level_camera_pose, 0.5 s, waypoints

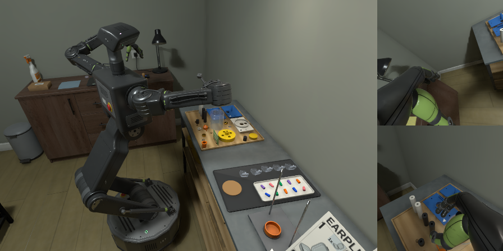R 96 624 1241, -39 84 37, 73 4 68, 38, tips 15 20 124, 24 73 125, 6 73 125, -10 40 67, -22 39 60. L -399 431 1557, 0 100 0, -80 0 -60, 96, tips 15 12 123, 21 -106 124, 4 -106 125, -13 -107 122, -28 -104 102. Base. Camera 815, -1 55 84, 100 3 0
R524656560461584537573504568038t500500500i500500500m500500500r500500500l500500500 L400608639500600500420500440096t500500500i500500500m500500500r500500500l500500500 B500500500

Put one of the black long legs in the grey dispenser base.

R521666580455581538564499577037m500501500l501500499
